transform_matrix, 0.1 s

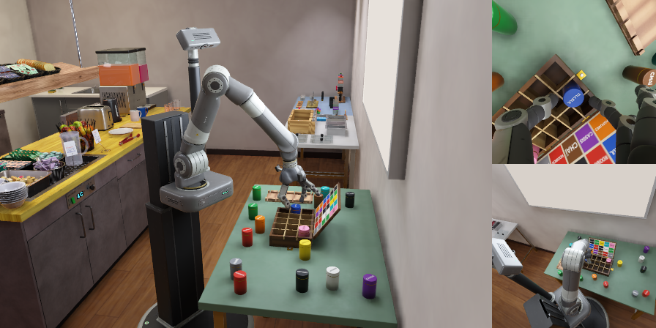R 403 291 98, 5 14 -99, 24 96 14, 56, tips 0 -42 176, 30 111 167, 0 38 178, -30 112 167. Base. Camera 1391 -1097 864, -64 70 -33, 74 67 -3
matrix: -0.969 0.243 0.048 0.403 0.247 0.959 0.136 0.291 -0.013 0.144 -0.990 0.098; gripper: 0.056; thumb: 0.000 -0.042 0.176; index: 0.030 0.111 0.167; middle: 0.000 0.038 0.178; ring: -0.030 0.112 0.167
base: 0.000 0.000 0.000

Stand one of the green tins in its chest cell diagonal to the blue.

matrix: -0.980 0.195 0.030 0.375 0.198 0.972 0.125 0.298 -0.005 0.128 -0.992 0.103; gripper: 0.055; thumb: 0.000 -0.041 0.176; index: 0.030 0.123 0.158; ring: -0.030 0.123 0.159
